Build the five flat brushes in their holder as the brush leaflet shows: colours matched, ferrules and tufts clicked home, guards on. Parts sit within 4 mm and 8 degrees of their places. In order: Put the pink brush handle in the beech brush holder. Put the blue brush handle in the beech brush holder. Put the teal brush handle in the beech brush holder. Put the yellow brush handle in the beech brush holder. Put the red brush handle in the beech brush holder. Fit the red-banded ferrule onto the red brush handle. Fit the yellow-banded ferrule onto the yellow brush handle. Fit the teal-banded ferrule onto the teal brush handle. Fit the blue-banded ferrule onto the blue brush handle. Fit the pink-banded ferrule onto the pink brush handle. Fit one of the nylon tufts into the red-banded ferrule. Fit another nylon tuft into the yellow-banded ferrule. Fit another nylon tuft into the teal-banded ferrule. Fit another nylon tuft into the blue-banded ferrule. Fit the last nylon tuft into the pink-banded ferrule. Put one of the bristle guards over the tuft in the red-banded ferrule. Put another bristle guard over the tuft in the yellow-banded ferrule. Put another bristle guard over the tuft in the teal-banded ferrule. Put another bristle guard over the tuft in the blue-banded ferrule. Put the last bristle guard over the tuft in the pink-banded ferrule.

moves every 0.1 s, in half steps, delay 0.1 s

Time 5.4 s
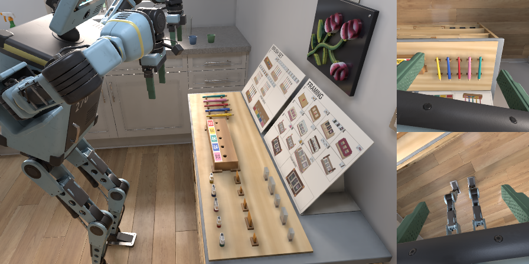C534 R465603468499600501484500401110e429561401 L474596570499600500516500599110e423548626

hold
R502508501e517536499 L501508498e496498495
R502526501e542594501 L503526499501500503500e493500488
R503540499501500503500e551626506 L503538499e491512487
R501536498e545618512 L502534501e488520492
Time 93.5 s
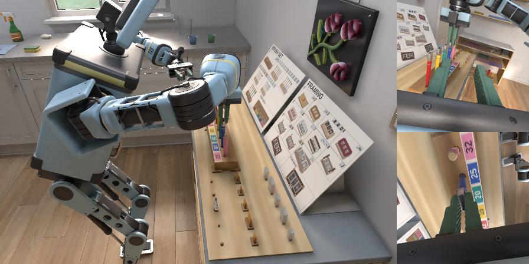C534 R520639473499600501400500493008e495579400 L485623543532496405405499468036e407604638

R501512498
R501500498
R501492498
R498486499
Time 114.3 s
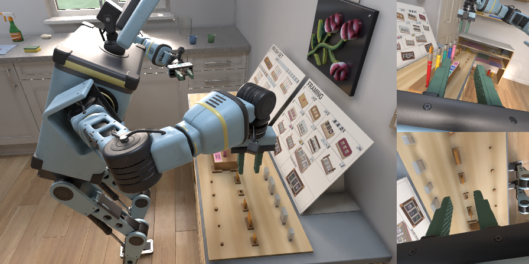C534 R531636394499600501400499492033e464592359 L485624543532496405405499468036e407604638

R512562419
R510574433
R506582447e489520491
R504580464e492518495
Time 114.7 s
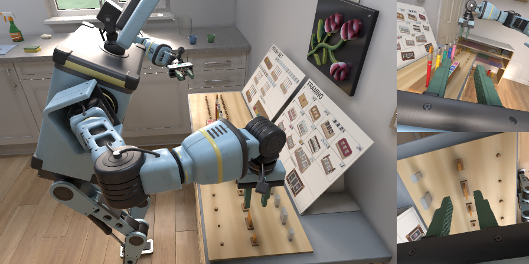C534 R533649379498600501400498492033e461596356 L485624543532496405405499468036e407604638

R502570482e501514498
R502554494
R501532498
R500514500
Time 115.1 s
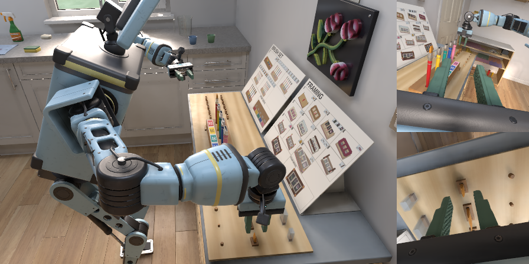C534 R533665374498600500400498492033e460600356 L485624543532496405405499468036e407604638

R500504500
hold
hold
R500514500
R499528502
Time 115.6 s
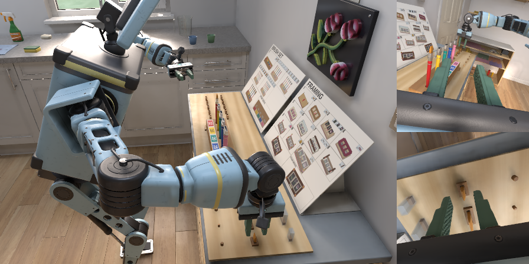C534 R533666374499600500400499492033e460600356 L485624543532496405405499468036e407604638

R500532500 L500500500
R500524500
R500516500
R500508500
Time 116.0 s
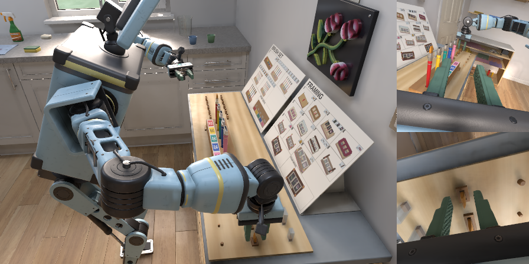C534 R533673374498600500400498492033e461602356 L485624543532496405405499468036e407604638

hold
hold
R502500501500500500467
hold
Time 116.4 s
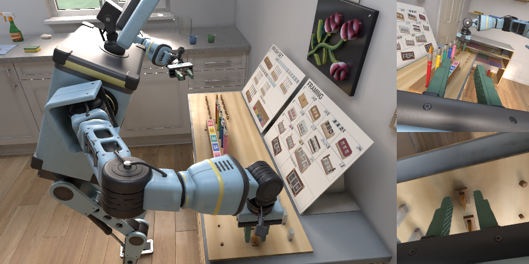C534 R533673374498600500400498492031e461602356 L485624543532496405405499468036e407604638

hold
hold
R500496500
R500478500
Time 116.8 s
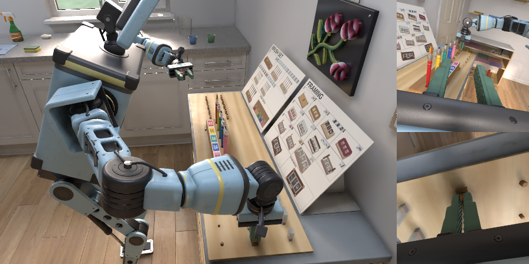C534 R533673374498600500400498492005e461602356 L485624543532496405405499468036e407604638

R499454502
R497428508
R497410515
R497408531
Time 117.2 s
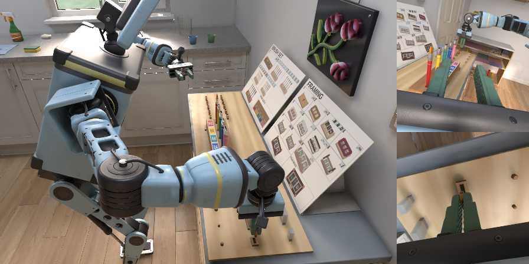C534 R533661375499600500400499492005e460599356 L485624543532496405405499468036e407604638

R495412549e510470511
R492424564e516470513
R490434574e521474516
R488448585e526476519
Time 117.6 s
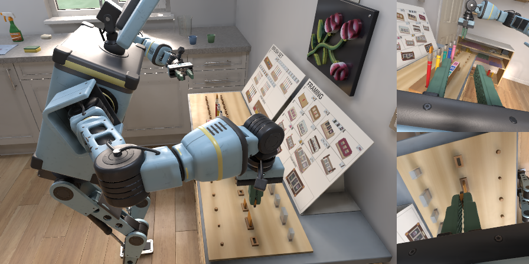C534 R532643387499600500400499492005e463593358 L485624543532496405405499468036e407604638

R488456592e528474523
R488466597e532472528
R488474597
R486478598
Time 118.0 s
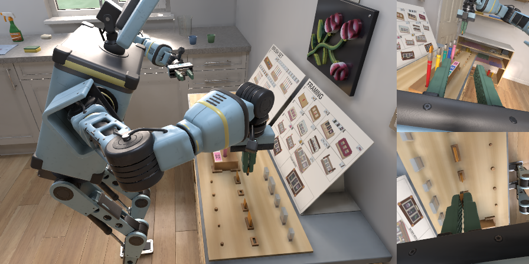C534 R530633407499600500400499492005e470587364 L485624543532496405405499468036e407604638

R485486600
R487490601
R487492601e542478549
R487494601e541472555
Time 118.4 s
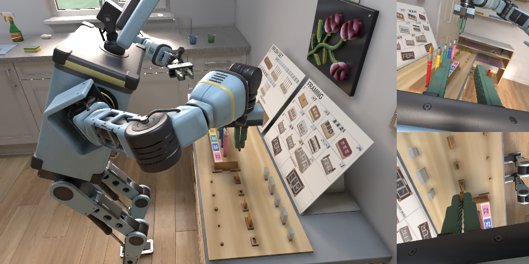C534 R527630430499600500400499492005e479582374 L485624543532496405405499468036e407604638

R487498601
R487500601
R487500601
R487500601e535482570
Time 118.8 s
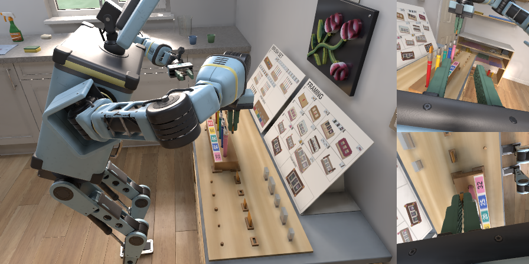C534 R524629453499600500400499492005e488578388 L485624543532496405405499468036e407604638

R487502601e534484577
R487500601e530486579
R487500601e528492582
R487500601e523492586
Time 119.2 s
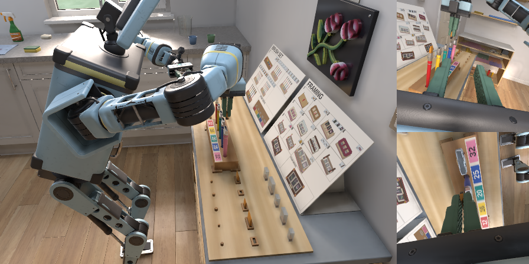C534 R522629475499600500400499492005e495575406 L485623543532496405405499468036e407604638

R488502597e517492585
R488502585
R489502572
R494502551
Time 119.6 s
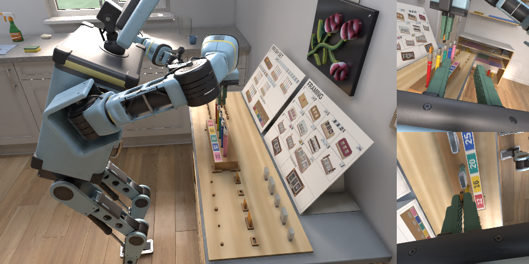C534 R519630496499600500400499492005e498574423 L485624543532496405405499468036e407604638

R497500531
R497500515
hold
hold
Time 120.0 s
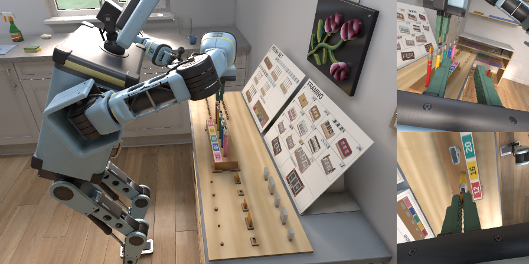C534 R518630502499600501400499492005e498574427 L485624543532496405405499468036e407604638

hold
R500504500
R498510499
R498514499
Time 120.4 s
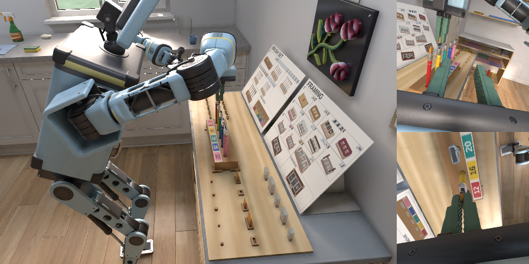C534 R518631502499600501400499492005e499575427 L485624543532496405405499468036e407604638

R500514500
R502516501
R502520501
R500524500
